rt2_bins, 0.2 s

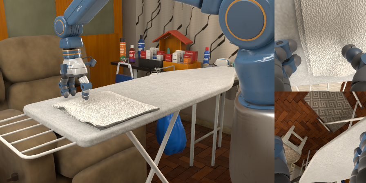R 439 3 1092, 0 0 -100, 0 100 0, 115, tips 0 -72 116, 15 70 117, -15 70 117. L 405 611 920, -6 -7 -100, -67 -74 9, 67, tips 0 46 116, 15 -44 117, -15 -44 117. Camera -496 401 1179, 96 0 -28, 0 -100 -1

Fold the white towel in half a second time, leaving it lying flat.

0 128 128 128 128 128 128 0 128 128 128 128 128 128 128 128 128 128 128 119 128 127 129 104 128 128 128 128 128 128 128 128 128
